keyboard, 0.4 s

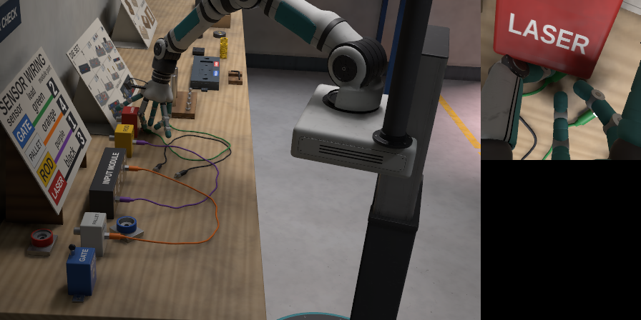R -235 872 1906, -21 97 -11, 58 21 79, 30, tips 0 -23 146, 112 -36 129, 14 19 147, -14 19 147, -113 -37 129. Base. Camera 902, 3 46 89, 100 -7 0

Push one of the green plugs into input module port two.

> f10 x10 thumb 0 6 0 middle -3 -4 1 ring 3 -3 0
